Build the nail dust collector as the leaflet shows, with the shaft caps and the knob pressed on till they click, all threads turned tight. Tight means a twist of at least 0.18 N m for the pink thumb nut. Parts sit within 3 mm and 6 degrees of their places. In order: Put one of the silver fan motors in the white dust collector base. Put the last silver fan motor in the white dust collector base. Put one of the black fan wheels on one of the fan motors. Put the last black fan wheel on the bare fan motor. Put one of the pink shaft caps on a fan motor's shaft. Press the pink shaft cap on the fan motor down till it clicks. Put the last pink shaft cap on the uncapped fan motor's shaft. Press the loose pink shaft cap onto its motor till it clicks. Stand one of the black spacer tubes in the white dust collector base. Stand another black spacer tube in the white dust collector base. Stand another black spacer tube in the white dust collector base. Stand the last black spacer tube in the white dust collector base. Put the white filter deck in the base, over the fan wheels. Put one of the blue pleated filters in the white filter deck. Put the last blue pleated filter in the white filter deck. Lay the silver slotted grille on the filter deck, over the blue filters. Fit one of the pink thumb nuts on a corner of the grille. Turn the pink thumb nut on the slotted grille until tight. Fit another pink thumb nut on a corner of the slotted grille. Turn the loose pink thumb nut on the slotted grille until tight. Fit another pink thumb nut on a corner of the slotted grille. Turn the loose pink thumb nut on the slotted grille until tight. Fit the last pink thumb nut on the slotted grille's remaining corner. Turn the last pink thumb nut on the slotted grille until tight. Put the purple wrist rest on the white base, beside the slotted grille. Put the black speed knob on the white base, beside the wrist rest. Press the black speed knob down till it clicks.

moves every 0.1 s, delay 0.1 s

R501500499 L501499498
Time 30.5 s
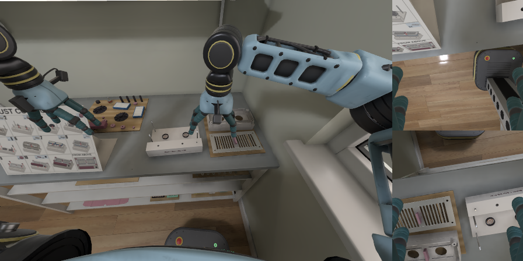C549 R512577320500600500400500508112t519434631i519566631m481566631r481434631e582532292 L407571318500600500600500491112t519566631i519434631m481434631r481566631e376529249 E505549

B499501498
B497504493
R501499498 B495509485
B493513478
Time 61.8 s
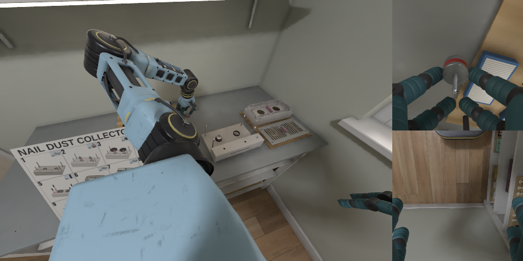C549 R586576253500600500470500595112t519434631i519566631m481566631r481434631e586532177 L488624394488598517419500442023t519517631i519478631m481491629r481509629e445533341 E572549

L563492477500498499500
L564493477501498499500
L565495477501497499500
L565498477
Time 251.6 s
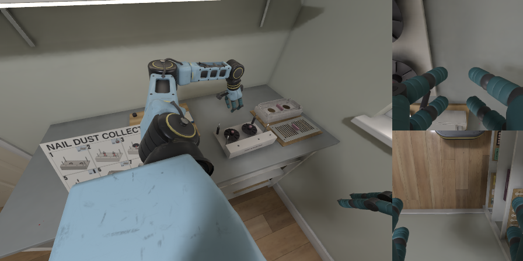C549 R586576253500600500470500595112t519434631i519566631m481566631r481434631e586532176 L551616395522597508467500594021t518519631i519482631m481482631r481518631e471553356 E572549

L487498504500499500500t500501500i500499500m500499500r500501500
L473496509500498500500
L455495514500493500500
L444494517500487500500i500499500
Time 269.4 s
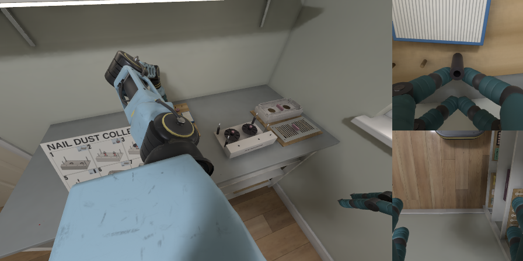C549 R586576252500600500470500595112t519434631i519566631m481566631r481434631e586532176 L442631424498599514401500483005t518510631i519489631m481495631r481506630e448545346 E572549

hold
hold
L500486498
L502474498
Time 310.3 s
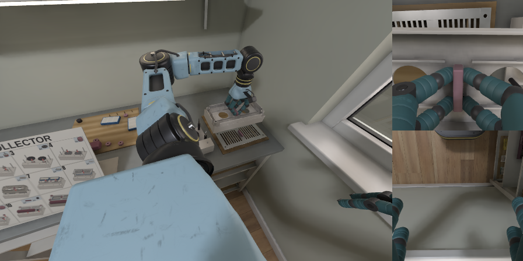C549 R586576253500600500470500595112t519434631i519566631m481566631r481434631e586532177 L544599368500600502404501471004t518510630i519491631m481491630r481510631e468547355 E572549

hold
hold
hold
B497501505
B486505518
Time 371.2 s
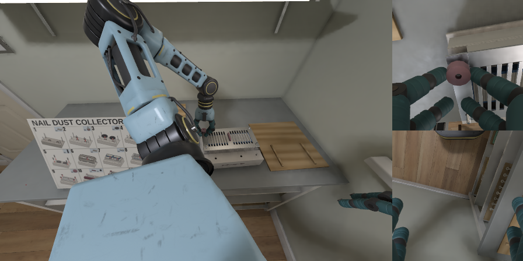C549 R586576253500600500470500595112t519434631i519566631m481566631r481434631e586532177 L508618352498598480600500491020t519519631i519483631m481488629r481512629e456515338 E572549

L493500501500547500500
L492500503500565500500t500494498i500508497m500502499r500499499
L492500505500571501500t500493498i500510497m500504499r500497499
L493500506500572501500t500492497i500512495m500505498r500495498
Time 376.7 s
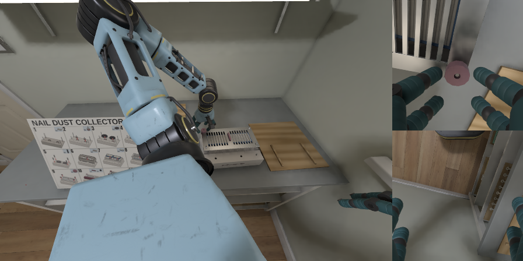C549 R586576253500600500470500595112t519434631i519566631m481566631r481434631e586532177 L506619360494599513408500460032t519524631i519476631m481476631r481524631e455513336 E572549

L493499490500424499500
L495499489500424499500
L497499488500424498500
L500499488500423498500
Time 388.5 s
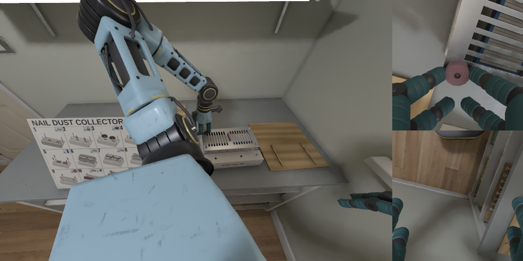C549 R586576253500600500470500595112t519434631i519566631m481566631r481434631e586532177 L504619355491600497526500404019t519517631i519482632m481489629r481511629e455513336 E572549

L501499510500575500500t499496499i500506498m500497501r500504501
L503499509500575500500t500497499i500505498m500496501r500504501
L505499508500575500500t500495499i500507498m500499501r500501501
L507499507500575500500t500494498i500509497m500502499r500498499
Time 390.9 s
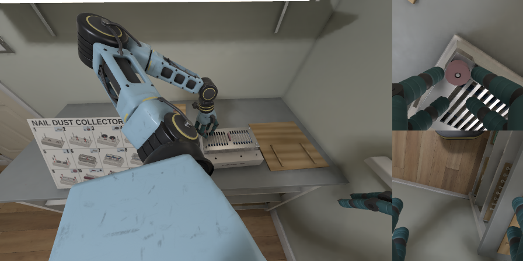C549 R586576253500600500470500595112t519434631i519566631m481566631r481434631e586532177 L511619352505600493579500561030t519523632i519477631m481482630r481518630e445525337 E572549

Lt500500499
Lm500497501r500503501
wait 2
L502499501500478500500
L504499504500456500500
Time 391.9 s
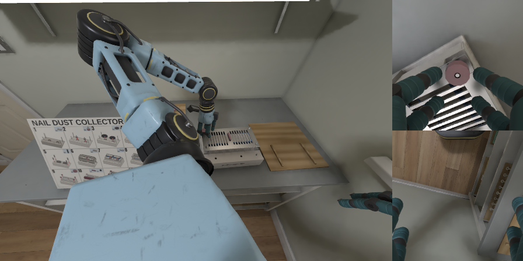C549 R586576253500600500470500595112t519434631i519566631m481566631r481434631e586532177 L513619354508600497534500594032t519524631i519476631m481476631r481524631e446523337 E572549

L498499509500430500500
L495499508500430500500
L494499508500430500500
L492499506501430500500
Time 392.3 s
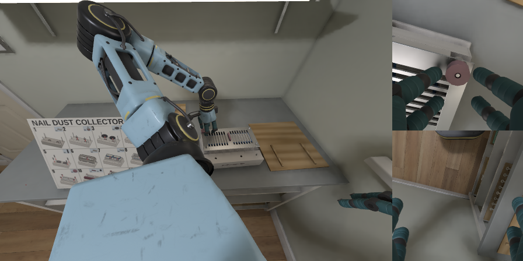C549 R586576253500600500470500595112t519434631i519566631m481566631r481434631e586532177 L512619358507600504447500585032t519524631i519476631m481476631r481524631e449520337 E572549

L491499505501430500500
L490499503500430500500
L489499501500431499500
L489499499500434499500t500496501i500506500m500505500r500495500e503497500
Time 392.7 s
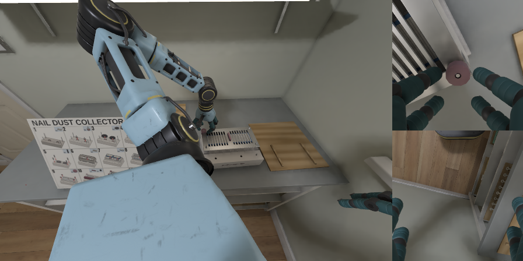C549 R586576253500600500470500595112t519434631i519566631m481566631r481434631e586532177 L510619360502600508405500531032t519524631i519476631m481476631r481524631e451517336 E572549

L492499498501453500500
L496499498500474500500t500496500m500505500r500495500
L498499499500490500500i500502499m500502499r500498499
Lt500496498i500507497m500506498r500494498
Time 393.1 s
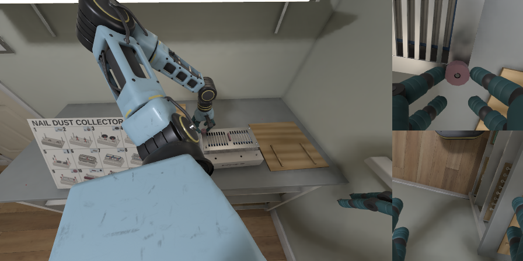C549 R586576253500600500470500595112t519434631i519566631m481566631r481434631e586532177 L507619360498600508404500472024t519520632i519480632m481481631r481520631e452517336 E572549

Lt500492497i500513495m500511496r500488496
Lt500489496i500517493m500515494r500485494
Lm500511496
Lt500489497i500517494m500508497r500493497
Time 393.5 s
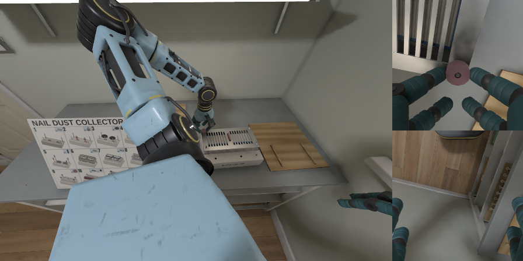C549 R586576253500600500470500595112t519434631i519566631m481566631r481434631e586532177 L507620360498600508405500470021t519519630i519481631m481490628r481510628e451517336 E572549

Lm500504499
hold
hold
hold
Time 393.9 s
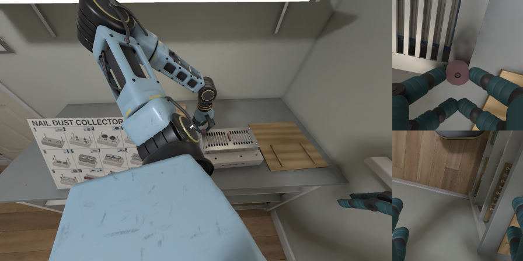C549 R586576253500600500470500595112t519434631i519566631m481566631r481434631e586532177 L507619360498600508405500470020t519518631i519481631m481494627r481507626e451517336 E572549

L503499499500523500500t500491497i500516495m500502500r500498500
L506499499500546500500i500515495m500501500
L509499498500564500500t500492497i500514495r500499500
L510499497500571500500m500500499
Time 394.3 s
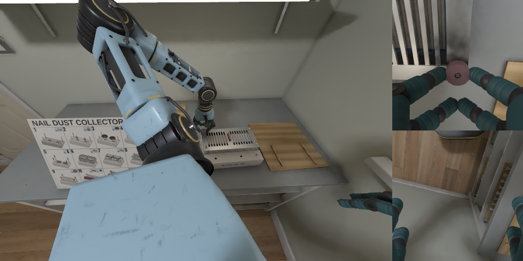C549 R586576253500600500470500595112t519434631i519566631m481566631r481434631e586532177 L508619360500600508400500499020t519518631i519482631m481493627r481507627e451517336 E572549

L509499494500573500500t500493498i500512496m500499500r500501500
L508499492501573500500i500511496
L507499491501573500500i500512496
L505499489500573500500i500513496m500501500r500499500
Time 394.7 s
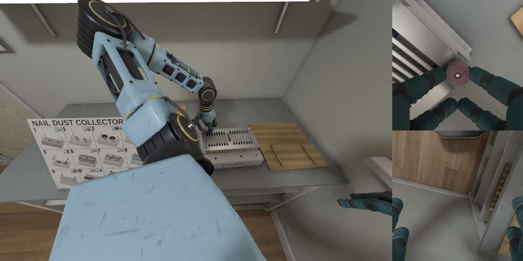C549 R586576253500600500470500595112t519434631i519566631m481566631r481434631e586532177 L512620359506600506432500573020t519518631i519482631m481492627r481508627e449519336 E572549

L503500489500573500500
L501500488500574500500
L499499488500574500500i500512496
L497499488500573500500i500511496m500499500
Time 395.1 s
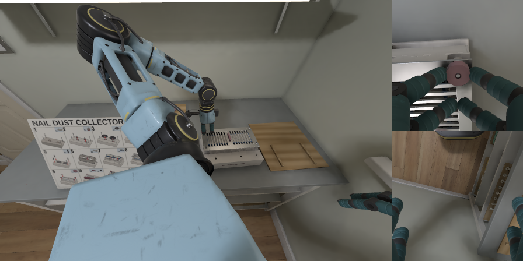C549 R586576253500600500470500595112t519434631i519566631m481566631r481434631e586532177 L513620355509600499509500600020t519518631i519482631m481493627r481508628e447522337 E572549

L494499489500573500500r500501500
L493500491500569500500t500495498i500508497
L494500494500550500500t500498499i500503499
L496499496500528500500t500501500i500499500
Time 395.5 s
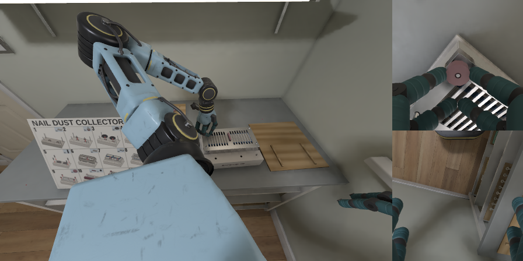C549 R586576253500600500470500595112t519434631i519566631m481566631r481434631e586532177 L511620352505600493578500563020t519518631i519482631m481492627r481508628e445525337 E572549

Lt500503500i500497500m500497500r500503500
Lt500505500i500495500m500495500r500505500
Lt500507500i500494500m500489502r500511502
Lt499503500i500496500m500488503r500511503
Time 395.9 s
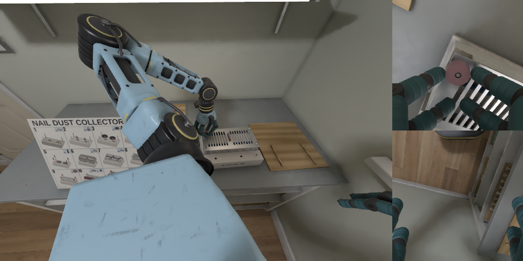C549 R586576253500600500470500595112t519434631i519566631m481566631r481434631e586532177 L511620352504600492587500549027t519522631i519479631m481489628r481511628e445525337 E572549

Li500498500m500490503r500510503
Lm500493502r500507502
hold
hold
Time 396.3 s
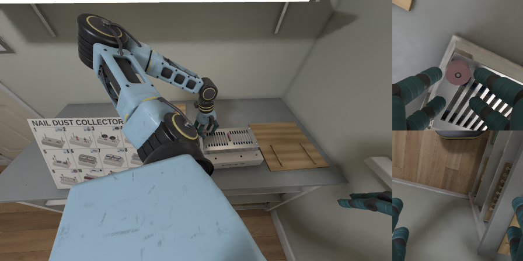C549 R586576253500600500470500595112t519434631i519566631m481566631r481434631e586532177 L511620352504600492587500549032t518524631i519476631m481478631r481522631e445525337 E572549

L502500501500476500500
L505500504500452500500m500499500r500501500
L506500507500433500500
L505499508500426499500
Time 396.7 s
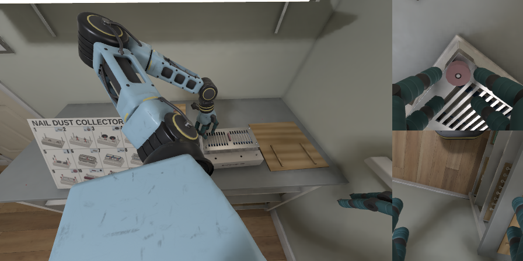C549 R586576253500600500470500595112t519434631i519566631m481566631r481434631e586532177 L512620353507600495560500580032t518524631i519476631m481477631r481524631e446524337 E572549

L503499509500424499500
L501499510500424500500
L498499510500424500500
L496499510500424500500
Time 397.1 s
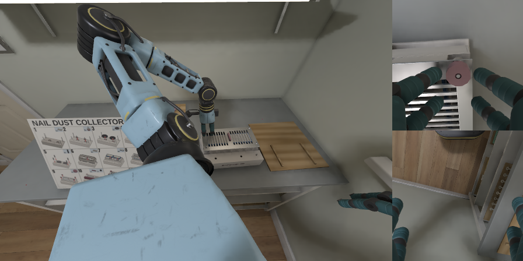C549 R586576253500600500470500595112t519434631i519566631m481566631r481434631e586532177 L513620356509600501488500599032t518524631i519476631m481476631r481524631e447522337 E572549

L493499508501424500500e505494499
L492499507501424500500e505494500
L490500505500424500500
L489500503500424499500
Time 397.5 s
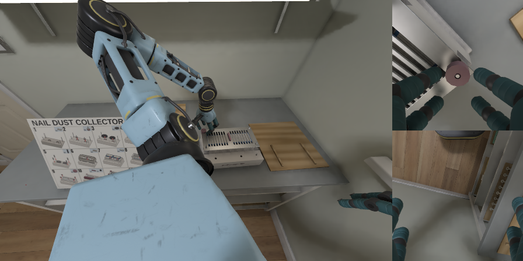C549 R586576253500600500470500595112t519434631i519566631m481566631r481434631e586532177 L511619360505600507416500555032t518524631i519476631m481476631r481524631e449519337 E572549

L488500501500423499500
L489499498500427500500t500495500i500506500m500505500r500495500
L492499497500448500500t500489500i500512500m500511500r500488500
L495499498501471500500t500489500i500512500m500511500
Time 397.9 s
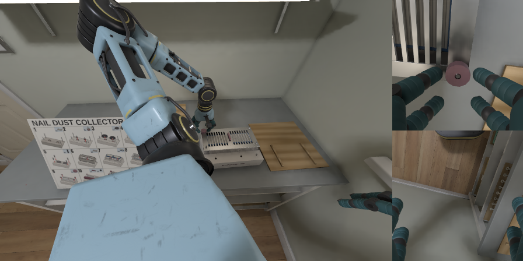C549 R586576253500600500470500595112t519434631i519566631m481566631r481434631e586532177 L507620360498600508404500473028t518522631i519478631m481478631r481522631e451517337 E572549

Lt500494500i500505500m500505500r500495500
L499499499500497500500t500492496i500515494m500511495r500489495
Lt500483491i500529484m500523486r500477486
Lt500476486i500539474m500532478r500468478
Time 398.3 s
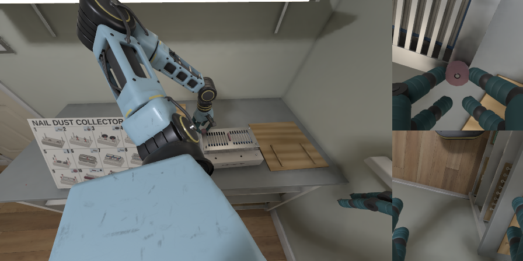C549 R586576253500600500470500595112t519434631i519566631m481566631r481434631e586532177 L506620360497600508409500458019t518517631i519482632m481489629r481511629e452516337 E572549

Li500537476m500524483r500476483
Lt501473487i500538476m500525484r500476484
Lm500524484
hold
hold
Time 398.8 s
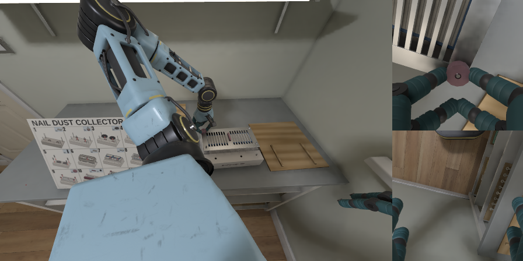C549 R586576253500600500470500595112t519434631i519566631m481566631r481434631e586532177 L506620360497600508409500458017t519517630i519484631m481495626r481505626e452516336 E572549

L502499500500521500500
L505499500500542500500
L508499500500559500500
L509499498500564500500
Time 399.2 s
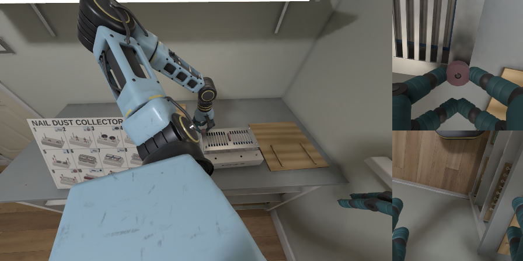C549 R586576253500600500470500595112t519434631i519566631m481566631r481434631e586532177 L508620360499600508401500484017t519517630i519484631m481495626r481505626e451517336 E572549

L509499496501566500500
L508499494501566500500
L508499493500567500500
L506499491500567500500
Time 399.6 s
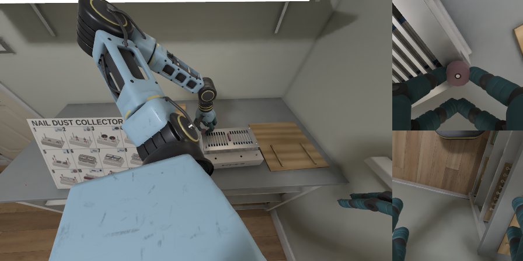C549 R586576253500600500470500595112t519434631i519566631m481566631r481434631e586532177 L511620359506600507423500563017t520517630i519484631m481495626r481505626e449519337 E572549

L505499490500567500500
L503499489501567500500t499474487i501539475
L501499489501567500500
L499499489501567500500
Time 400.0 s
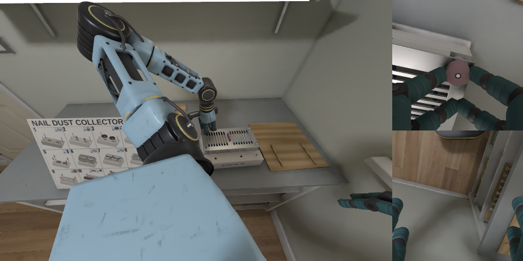C549 R586576253500600500470500595112t519434631i519566631m481566631r481434631e586532177 L513620357509600502478500598017t520517630i519484631m481495626r481505626e448521337 E572549

L497499489500567500500
L496499490500564500500t498474487i501539475
L496499493500547500500i502539475
Li502539474
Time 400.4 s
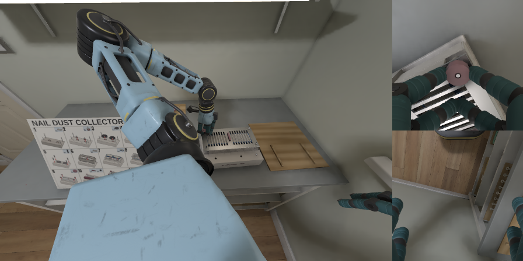C549 R586576253500600500470500595112t519434631i519566631m481566631r481434631e586532177 L512620354508600495549500587018t521517630i519483631m481495626r481505626e446523337 E572549

Li502540474
L502499496i502538475
Li502538475
Li502538475
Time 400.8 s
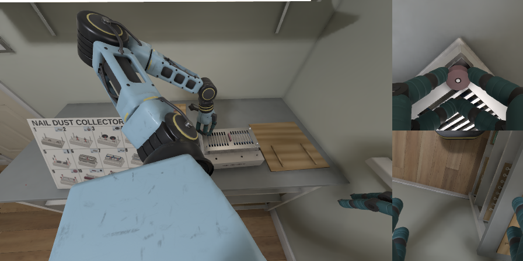C549 R586576252500600500470500595112t519434631i519566631m481566631r481434631e587532176 L512620353507600494561500579016t519516630i519484631m481495626r481505626e446524336 E572549

Li502538475
L502499495500513500500t499475488i502538475
L499499492500535500500i502538475
L498499492500543499500i502538475
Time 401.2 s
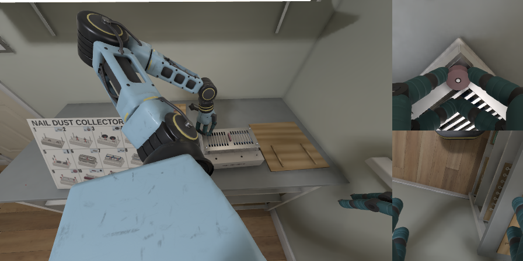C549 R586576252500600500470500595112t519434631i519566631m481566631r481434631e587532176 L511620353506600494571500570016t519516630i519484631m481495626r481505626e446524337 E572549

L499499492500533499500i502538475
Li503538475
Li503538475
Li503538475
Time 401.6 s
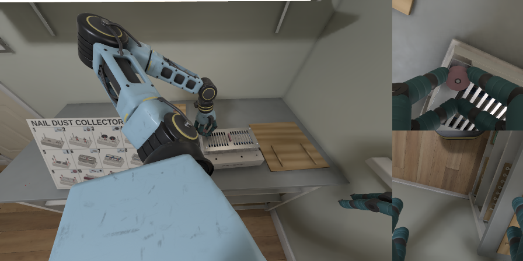C549 R586576252500600500470500595112t519434631i519566631m481566631r481434631e587532176 L510620352504600493588500548015t520516630i519484631m481495626r481505626e446525336 E572549

L502499495i503538475
Li503538475
Li503538475
Lt499481492i502531483m500519489r500481489
Lt500493498i501511496m500507497r500493497
Lt500501500i500499500m500499500r500501500
Lt500503500i500497500m500497500r500503500
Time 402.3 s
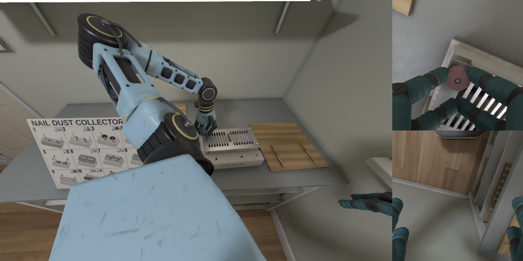C549 R586576252500600500470500595112t519434631i519566631m481566631r481434631e587532176 L510620352504600493588500547017t520516630i519483631m481494627r481506627e446525337 E572549

Lt500505500i500496500m500495500r500505500
Lt499507500i500494499m500489502r500511502
L499499499500500500500t499507500i500495499m500487503r500513503
Lt499503501m500488504r500512504
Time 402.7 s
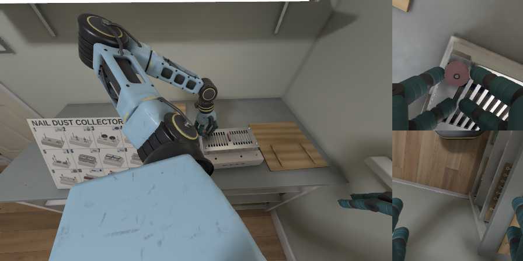C549 R586576252500600500470500595112t519434631i519566631m481566631r481434631e586532177 L511620352504600492588500547027t520521630i519478631m481490627r481510627e445525337 E572549

Li500499501m500492503r500508503
Li500500501m500495502r500505502
L500499498t500499500
Li500501500m500498500r500502500
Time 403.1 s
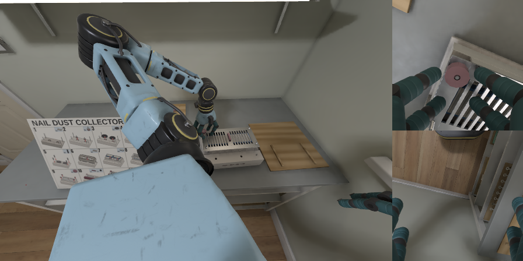C549 R586576253500600500470500595112t519434631i519566631m481566631r481434631e586532177 L510620352504600492588500547033t519525631i519475631m481478631r481522631e445525337 E572549

hold
hold
hold
L501499500500483500500
L504499502500465500500
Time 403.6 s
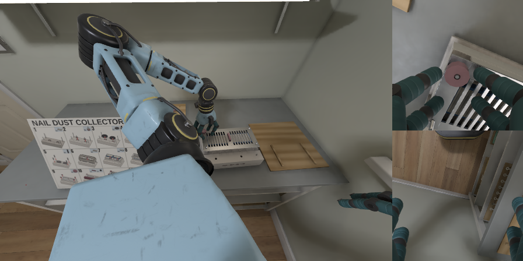C549 R586576253500600500470500595112t519434631i519566631m481566631r481434631e586532177 L511620352504600492588500547032t519524631i519476631m481476631r481524631e445525337 E572549

L505499504500452500500
L505499505500447500500
L503499505500446500500
L502498505501448499500t500494500i500506500m500505500r500494500
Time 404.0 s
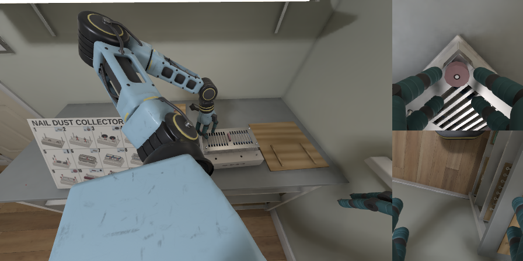C549 R586576253500600500470500595112t519434631i519566631m481566631r481434631e586532177 L512620353507600495552500585032t519524631i519476631m481476631r481524631e446524337 E572549

L501498503501463499500t500488500i500513500m500511500r500488500
L500499502500479500500m500511500r500488500
L500499500500492500500t500498499i500504499m500503499r500497499
Lt500489494i500519491m500514493r500486493
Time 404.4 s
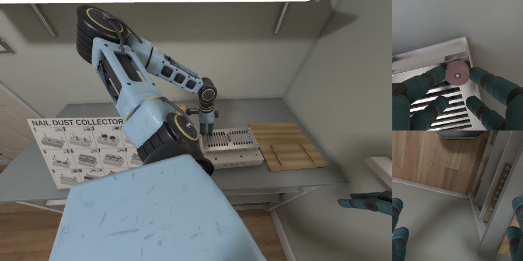C549 R586576253500600500470500595112t519434631i519566631m481566631r481434631e586532177 L513620355509600499516500599022t519519632i519481632m481484631r481515631e447522337 E572549

Lt500480489i500533481m500526485r500474484
Lt500474486i500539475m500532479r500468478
Lm500523484r500477484
Lt500474487i500539475m500524484r500476484
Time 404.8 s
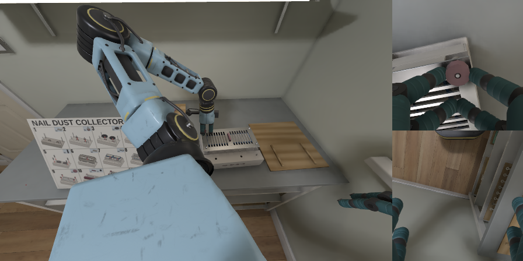C549 R586576253500600500470500595112t519434631i519566631m481566631r481434631e586532177 L513620355509600499514500599019t518518630i519482631m481495626r481505626e447522337 E572549

hold
Lt500479491i500533482m500517490r500483490
hold
Lt501477490i500536479m500521488r500479487
Lt501474487i500539475m500524484r500476484
L498499498500507500500
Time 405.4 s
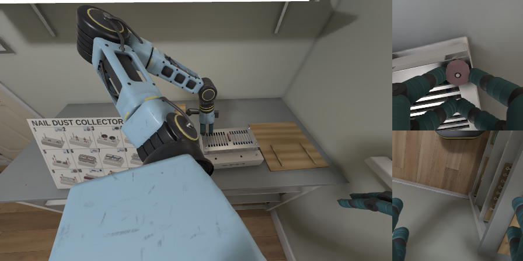C549 R586576253500600500470500595112t519434631i519566631m481566631r481434631e586532177 L513620355509600499514500599019t518517630i519482631m481495626r481505626e447522337 E572549

L498499496500520500500
L497498495500533500500
L496499494501541500500
L497499494501538500500
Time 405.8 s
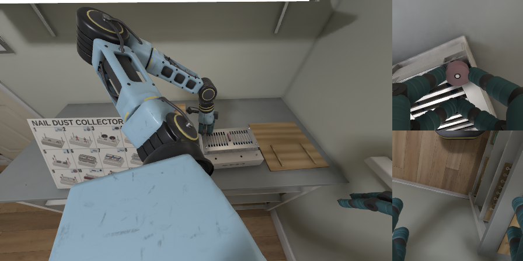C549 R586576253500600500470500595112t519434631i519566631m481566631r481434631e586532177 L513620354508600496537500593018t519516630i519483631m481495626r481505626e446523337 E572549

L498499495501526500500
hold
hold
hold
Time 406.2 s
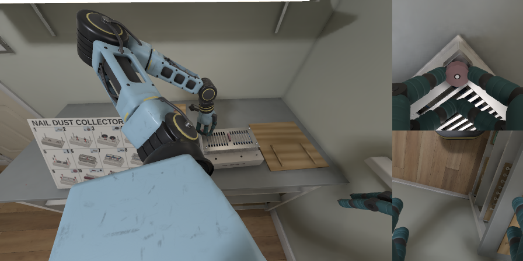C549 R586576253500600500470500595112t519434631i519566631m481566631r481434631e586532177 L512620353507600495561500579017t520516630i519483631m481495626r481505626e446524337 E572549

hold
L498498497500516500500
L496498495500529500500t498476489i500539475
L496499495500528500500
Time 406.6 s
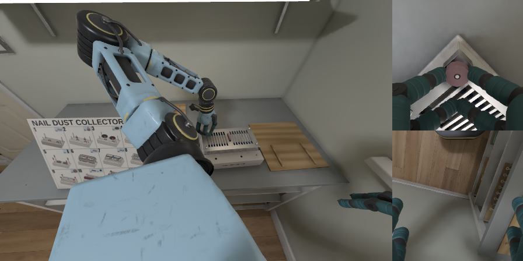C549 R586576253500600500470500595112t519434631i519566631m481566631r481434631e586532177 L512620353507600494568500573017t520516630i519483631m481495626r481505626e446524337 E572549

L497499497500518500500
hold
L499499498
hold
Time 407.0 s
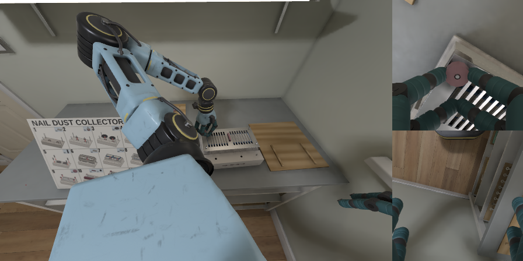C549 R586576253500600500470500595112t519434631i519566631m481566631r481434631e586532177 L511620352505600493581500558017t519516630i519483631m481495626r481505626e445525337 E572549

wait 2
Lt500487495i500522490m500513493r500487493
Lt500499500i500499500m500501500r500501500
Lt500502500i500498500m500498500r500502500
Lt500504500i500496500m500496500r500504500
Lt500509500i500492500m500487502r500513502
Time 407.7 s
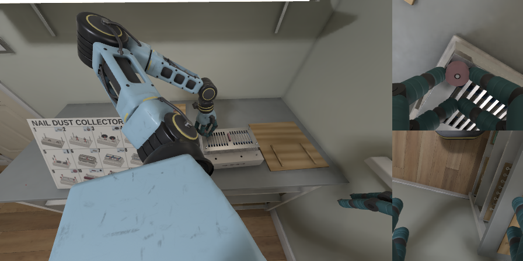C549 R586576253500600500470500595112t519434631i519566631m481566631r481434631e586532177 L511620352505600493582500558023t519519630i519480631m481493627r481508627e445525337 E572549

Lt500511500i500491500m500485503r500515503
Lt500507501i500494500m500485503r500515503
Lt500502501m500489503r500510503
Lr500507502
